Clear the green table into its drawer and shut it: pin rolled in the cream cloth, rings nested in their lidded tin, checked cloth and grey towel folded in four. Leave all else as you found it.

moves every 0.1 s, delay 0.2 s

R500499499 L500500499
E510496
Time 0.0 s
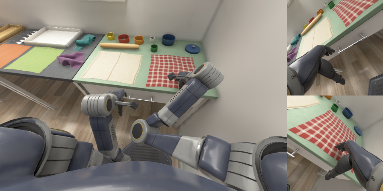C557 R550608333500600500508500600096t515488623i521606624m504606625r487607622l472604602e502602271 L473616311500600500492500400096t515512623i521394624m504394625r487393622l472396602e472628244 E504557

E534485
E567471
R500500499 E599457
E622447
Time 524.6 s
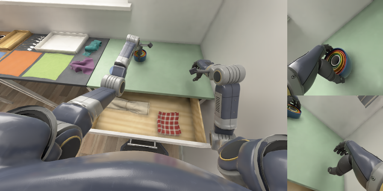C560 R576607348503597526512474596060t515509624i521584625m504584625r488584622l473587609e589619258 L494630422502599512488512402096t516508623i521386618m503388622r487391620l472395602e465591316 E507560

L500498498
hold
hold
hold
hold
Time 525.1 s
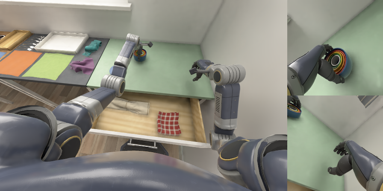C560 R576607348503597526512474596060t515509624i521584625m504584625r488584622l473587609e589619258 L494629422502599512488512402096t515508623i521386618m504388622r487391620l472395602e465591316 E507560

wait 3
L497496485
L495494470
L493494464
L494493464
L494495463
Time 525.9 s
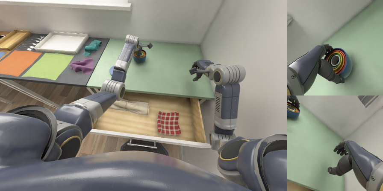C560 R576607348503597526512474596060t515509624i521584625m504584625r488584622l473587609e589619258 L493628416502599512488512402096t515508623i521386618m504388622r487391620l472395602e464599311 E507560

L494497462
L493498461
L493498459
L493499458t499476502m502514503
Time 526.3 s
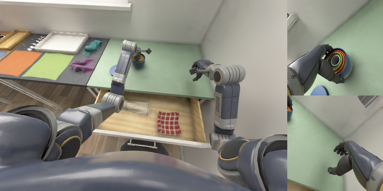C560 R576607348503597526512474596060t515509624i521584625m504584625r488584622l473587609e589619258 L490627401502599513488513402096t515508623i521386618m504388622r487391620l472395602e462611301 E507560

L493499458
L492499458
L492500458
L492500458
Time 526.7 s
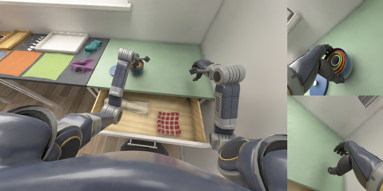C560 R576607348503597526512474596060t515509624i521584625m504584625r488584622l473587609e589619258 L487626381502599513488513402096t515508623i521386618m504388622r487391620l472395602e458622286 E507560

L493499461
L496499475
hold
hold
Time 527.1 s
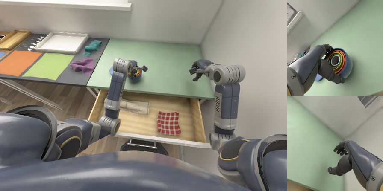C560 R576607348503597526512474596060t515509624i521584625m504584625r488584622l473587609e589619258 L484626366502599513488513402096t515508623i522386618m504388622r487391620l472395601e456626277 E507560

hold
hold
hold
L499499498
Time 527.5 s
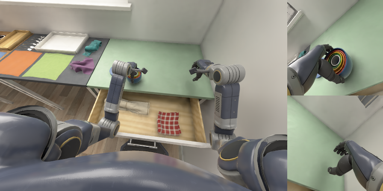C560 R576607348503597526512474596060t515509624i521584625m504584625r488584622l473587609e589619258 L484627364502599512488512402096t515508623i522386618m504388622r487391620l472394601e455627276 E507560

R499497499 Lt500476502i498511504m500514502r501504501
R499493499e501494500 Le499495497
R500490499e500490499 Le498491495
R500488499e499488499 Le498489493
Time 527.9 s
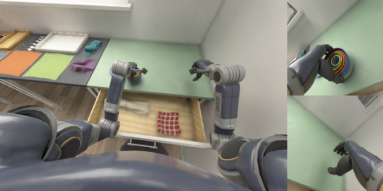C560 R576606348503597526512474596060t515509624i521584625m504584625r488584622l473587609e589619258 L484627364502599512488512402096t515508623i521386618m504387622r487391620l472394601e455627276 E507560

R499486499e500486500 Le498489492
R499483499e500484500 L500500499e498486491
R500482499e500482500 Le497485491
R500480499e500481500 Le497483491
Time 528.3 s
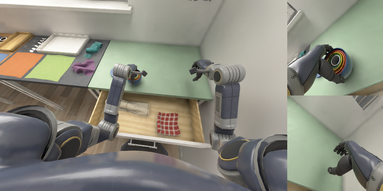C560 R576606348503597526512474596060t515509624i521584625m504584625r488584622l473587609e589619258 L484632364502599512488512402096t515508623i521386618m504388622r487391620l472394601e455628272 E507560

R499479499e500480500 Le497482491
R499478499e500479501 Le498481491
R499478499e500479501 Le498481491
R499479499e500479500 L499499499e498481492
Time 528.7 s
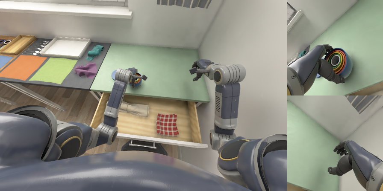C560 R576606348503597526512474596060t515509624i521584625m504584625r488584622l473587609e589619258 L484640364502599512488512402096t515508623i521386618m504388622r487391620l472394601e453629268 E507560

R499480499e500479500 Le498481493
R500480499e500480499 Le498481493
R500481498e500482500 Le499482495
R499484498e500484500 Le499485496
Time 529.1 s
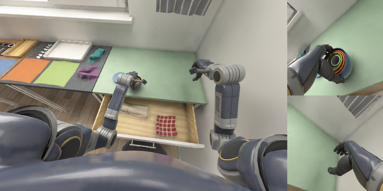C560 R576606348503597526512474596060t515509624i521584625m504584625r488584622l473587609e589618258 L484651364502599512488512401096t515508623i521386618m504388622r487391620l472394601e452629263 E507560

R499486499e500486500 Le499487497
R500488499e500488501 Le499489498
R500491499e500491501 L499498499
R499494499e500494501 L499497499
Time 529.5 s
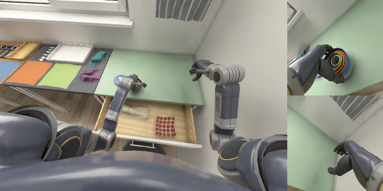C560 R576607348503597526512474596060t515509624i521584625m504584625r488584622l473587609e589619258 L484657364502599512488512402096t515508623i521386618m504388622r487391620l472394601e451630261 E507560

hold
hold
L500499499
Lt499477502
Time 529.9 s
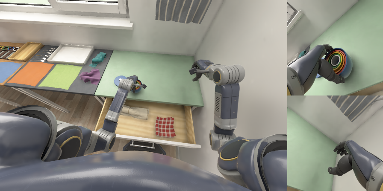C560 R576607348503597526512474596060t515509624i521584625m504584625r488584622l473587609e589619258 L484659364502599512488512402096t515508623i521386618m504388622r487391620l472393601e451630261 E507560

hold
L499498497
L496498484
L491498469
L489498461
L489498459
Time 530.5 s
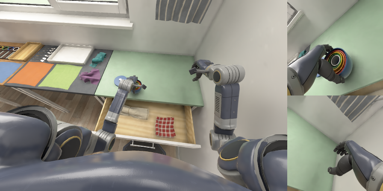C560 R576607348503597526512474596060t515509624i521584625m504584625r488584622l473587609e589619258 L483659361502599512488512402096t515508623i521386618m504388622r487391620l472393601e451631258 E507560

L489499460
L489499461
L489499461
R500499499 L488500462
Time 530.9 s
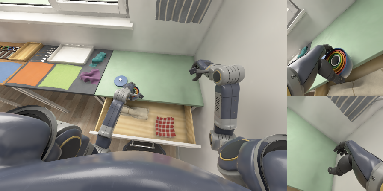C560 R576607348503597526512474596060t515509624i521584625m504584625r488584622l473587609e589619258 L478659345502599513488513402096t515508623i521386618m504388622r487391620l472393601e446630242 E507560

L485501464
L481503467
L477505470
L474506473
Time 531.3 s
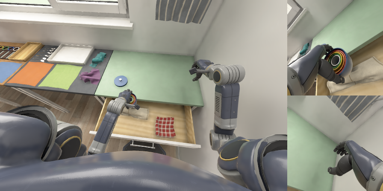C560 R576607348503597526512474596060t515509624i521584625m504584625r488584622l473587609e589619258 L472659327502599513488513402096t515508623i521386618m504388622r487391620l472393601e441623220 E507560

L472507475
L472508476t498477502i498511503m501515502r502504502
L472510478
L473511480
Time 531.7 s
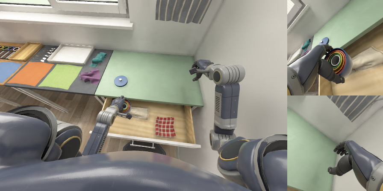C560 R576607349503597526512474596060t515509624i521584625m504584625r488584622l473587609e589619258 L462662317502599512488513402096t515508623i521386618m504388622r487391620l472393601e438616209 E507560

L474514483r501503501e481483487
L475516486r501502500e480485492
L477518489e482488496
L479521490e483491499
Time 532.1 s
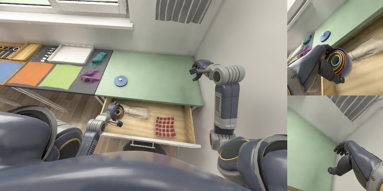C560 R576607349503597526512474596060t515509624i521584625m504584625r488584622l473587609e589619259 L450667309502599512488512402096t515508623i521386618m504388622r487391621l472393601e432608201 E507560

L480522491r502506502e483493501
L482521492e484494503
L486520493e487497504
L489520495t498477502r501503501e491500505
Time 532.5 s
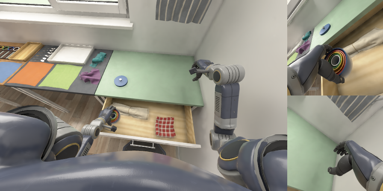C560 R576607349503597526512474596060t515509624i521584625m504584625r488584622l473587609e589619258 L440678304502599512488512402096t515508623i521386618m504388622r487391620l472393601e422603201 E507560

L493520496e495503506
R500499499 L497519498e498505506
L499519498e500507507
L500518498e500507507
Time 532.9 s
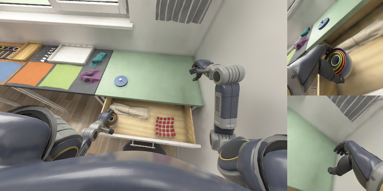C560 R576607349503597526512474596060t515509624i521584625m504584625r488584622l473587609e589619258 L436687303502599512488512401096t515508623i521386618m504388622r487391621l472393601e419604203 E507560

L500519498
L500518499
L499511499
hold
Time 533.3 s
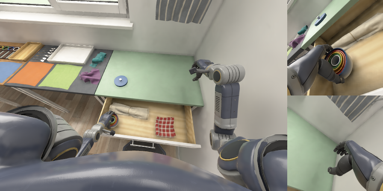C560 R576607349503597526512474596060t515509624i521584625m504584625r488584622l473587609e589619259 L435696302502599512488512402096t515508623i521386618m504388622r487391621l472393601e419607206 E507560

hold
L500499499
hold
L500501499
L500503499
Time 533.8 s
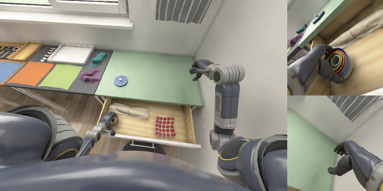C560 R576607349503597526512474596060t515509624i521584625m504584625r488584622l473587609e589619259 L435698302502599512488512402096t515508623i521386618m504388622r487391621l472393601e418607207 E507560

L500504499
L501503500
L500503499
L500504499
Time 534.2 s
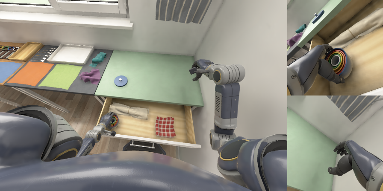C560 R576607349503597526512474596060t515509624i521584625m504584625r488584622l473587609e589619259 L435700302502599512488512402096t515508623i521386618m504388622r487391621l472393601e419608208 E507560

L500504499
L500503500
L500502500
hold
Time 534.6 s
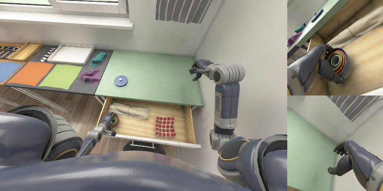C560 R576607349503597526512474596060t515509624i521584625m504584625r488584622l473587609e589619259 L435701302502599512488512402096t515508623i521386618m504388622r487391621l472393601e418609208 E507560

hold
Lt499482502i499509503m501512502r501502501
Lt499493501i499503501m500505501r500501500l500499500
Lt500501500i500499500m500499500r500499500
L500500499t500502500i500498499m500498499r500498499l500498499
Lt500503500i500497498m500497498r500497498l500497498
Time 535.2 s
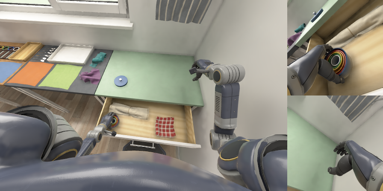C560 R576607349503597526512474596060t515509624i521584625m504584625r488584622l473587609e589619259 L435702302502599512488512402096t515509623i521385617m504387622r487390620l472393601e419609209 E507560

Lt500503500i500496497m500496497r500496497l500496497
L500500499t500511496i500489492m500490492r500490493l500492493
Lt505517489i500490492r500493495
Lt501515490m500496497
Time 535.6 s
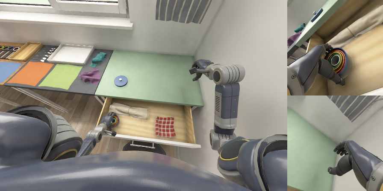C560 R576607349503597526512474596060t515509624i521584625m504584625r488584622l473587609e589619259 L435702302502599512488512402096t515516622i521379613m504381618r487385617l472389598e418609209 E507560

Lt498505496i500499500m500502502
Lt497497501i500503503m500505504
Li500505505
Li500506505
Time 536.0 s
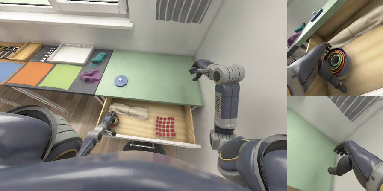C560 R576607349503597526512474596060t515509624i521584625m504584625r488584622l473587609e589619259 L435702302502599512488512402096t515529614i521372609m504378616r487381614l472386595e418609209 E507560

Li500506505
Ll499498498
hold
hold
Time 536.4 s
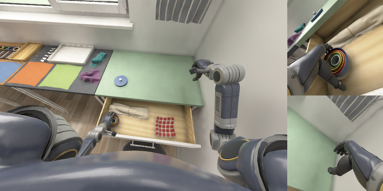C560 R576607349503597526512474596060t515509624i521584625m504584625r488584622l473587609e589619259 L435702302502599512488512402096t515525615i521380616m504381618r487381614l472386595e418609209 E507560

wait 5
L500500500
hold
hold
L500500499
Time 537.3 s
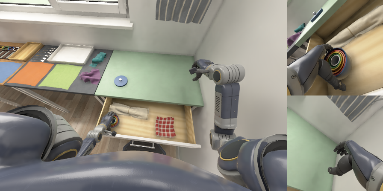C560 R576607349503597526512474596060t515509624i521584625m504584625r488584622l473587609e589619259 L435702303502599512488512402096t515525615i521381616m504381618r487381614l472387596e418609209 E507560

hold
L500499499
L500491499
L500483499
L500480499
L500479499
L500478500
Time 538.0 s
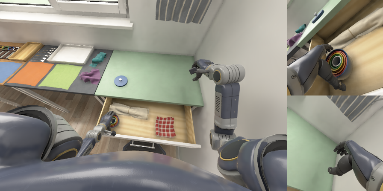C560 R576607349503597526512474596060t515509624i521584625m504584625r488584622l473587609e589619259 L435698302502599512488512402096t515525615i521381616m504381618r487381614l472387596e419607206 E507560

L501478500
L501478501
L501478503i500501500
L502477504t500499500
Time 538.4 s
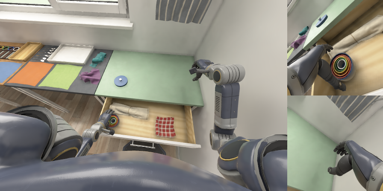C560 R576607349503597526512474596060t515509624i521584625m504584625r488584622l473587609e589619259 L436688303502599512488512402096t515525615i521381616m504381618r487381613l472387596e419604203 E507560

L503476505
L503476505
L503477505
L502485503
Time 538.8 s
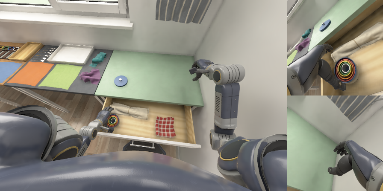C560 R576607349503597526512474596060t515509624i521584625m504584625r488584622l473587609e589619259 L437678305502599512488512402096t515524615i521382616m504381618r487381613l472387596e419602201 E507560

hold
hold
hold
L502488509
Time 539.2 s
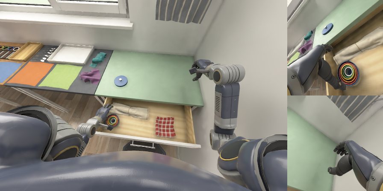C560 R576607349503597526512474596060t515509624i521584625m504584625r488584622l473587609e589619259 L437673306502599512488512402096t515524615i521382616m504381618r487381613l472387596e420602201 E507560

L505476520
L506470524501500500500
L505471524
L505473525
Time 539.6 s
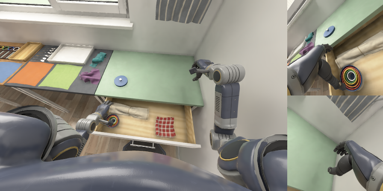C560 R576607349503597526512474596060t515509624i521584625m504584625r488584622l473587609e589619259 L439665313502599513488513402096t515524615i521382616m504381618r487381613l472387596e421607205 E507560

L505476526501501500500t500499502i500502502m500502502r501502502l500499499
L505480530t500497502i500499500m500502501
L506485534501500501500t500489505i500504502m500504501r500504503l500501501
L506490537t500497502i500504503m500503502
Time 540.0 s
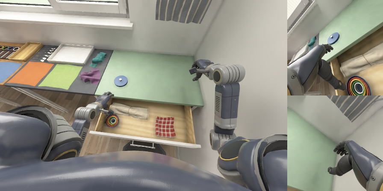C560 R576607349503597526512474596060t515509624i521584625m504584625r488584622l473587609e589619259 L441654326502599514487514402096t515523617i521383617m504382619r488382615l472388596e423617217 E507560

L506493539t500496502i500503502m500502501r500505503l499502502
L506495540t500505498m500502502
L507495540t500500501i500505503m500505503r500505503l500504503
L507496539t500499501i500504503
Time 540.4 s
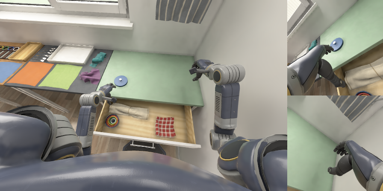C560 R576607349503597526512474596060t515509624i521584625m504584625r488584622l473587609e589619258 L444651343501599514487514402096t515518619i521386619m504385620r488387618l472390598e438629237 E507560

L506497538t500496502i500505503m500505503r500503502l500503502
L505498537t500493502i500503501m500501500r500502501
L505500536t500486504i500506502m500503501r500502501l500502501
L504502534t500497501i500501500m500501500e527488538
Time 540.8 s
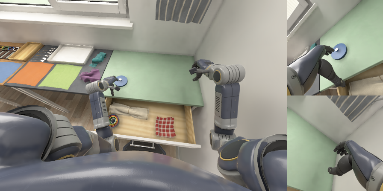C560 R576607348503597526512474596060t515509624i521584625m504584625r488584622l473587609e589619258 L447650359501599513487513402096t515516621i521391623m504391624r488391621l472393601e462630258 E507560

L503504531t500495501i500504502m500503501l500501501e520487533
L504505530t500506499i500500501m500501501r500501500
L504506529t501500500i500501500r500501501l500501501
L503507529t500489502i500505501m500503500
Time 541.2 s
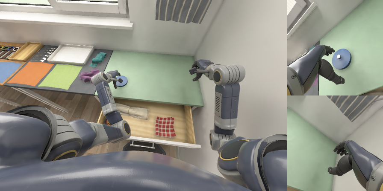C560 R576607348503597526512474596060t515509624i521584625m504584625r488584622l473587609e589619258 L449653374501599513487513402096t515509623i521395624m504393624r488392621l472394602e471625273 E507560

L503506527t500499500i501500500m500501500
L502503517t500504500i500498500
Lm500499501
hold
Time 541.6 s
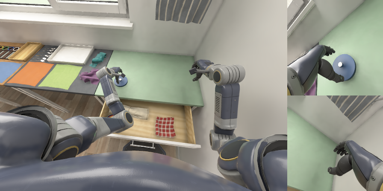C560 R576607348503597526512474596060t515509624i521584625m504584625r488584622l473587609e589619258 L451655385501599514487514402096t515506624i521396624m504394625r488393622l472395602e473621281 E507560

hold
hold
hold
hold
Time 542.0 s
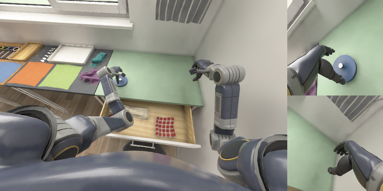C560 R576607348503597526512474596060t515509624i521584625m504584625r488584622l473587609e589619258 L451655385501599514487514402096t515512623i521394624m504394625r488393622l472396602e473620282 E507560

Li501500500r500509501l500502501
Li502500500m501500500r500536496l502520507
Li502500500m502500500r502562471l505551498
Li502500500m502500500r502553451l507562471
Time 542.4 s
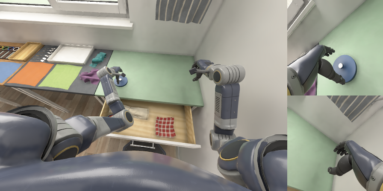C560 R576607348503597526512474596060t515509624i521584625m504584625r488584622l473587609e589619258 L451655385501599514487514402096t515512623i521395624m504394625r488399623l472397603e473620282 E507560

Lr503527451l505541454
Ll502514462
Lr500500491l500501484
Lr500500498l501500497
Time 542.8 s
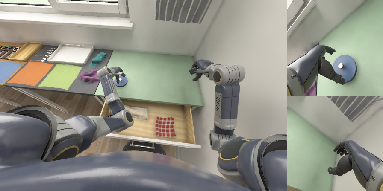C560 R576607348503597526512474596060t515509624i521584625m504584625r488584622l473587609e589619258 L451655385501599514487514402096t515512623i524395624m506394625r490460569l478462566e473620282 E507560

Lr500500499l501500498
hold
Lr500500499
Lt500498501i500504501m500502500l500499498
L499503500500500499500t500496501i500506501m500505500
L499507500t500493501i500508501m500507500
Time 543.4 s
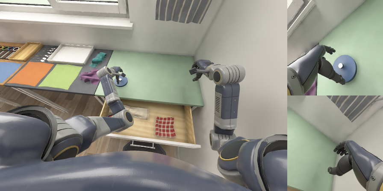C560 R576607348503597526512474596060t515509624i521584625m504584625r488584622l473587609e589619258 L451655385501599514487514402096t515512623i524395624m506394625r490460566l479462561e473620282 E507560

L499510500t500493501m500512500
L498510500t500492500i500507500m500512500
L498509500t500488500i500511500m500512500
L499508500t500489500i500511500m500511500
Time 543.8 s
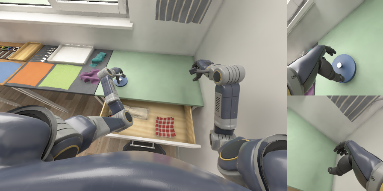C560 R576607348503597526512474596060t515509624i521584625m504584625r488584622l473587609e589619258 L450659385502599514487514402085t515504625i524404626m506404625r490460566l479461560e473621282 E507560

L500508500t500489500i500510500m500505500
L500507500t500494500i500504500m500505500
L499506500i500504500m500505500
L500506499t500497500i500505500
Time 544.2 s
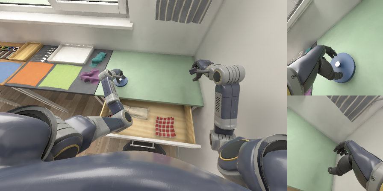C560 R576607348503597526512474596060t515509624i521584625m504584625r488584622l473587609e589619258 L450662386502599514487514402059t515491625i524417626m506416625r490460566l479461560e472621282 E507560

L500506499t500496500m500505500
L500505499i500504500
Lt500496500
L499502499t500497500i500502500m500502500
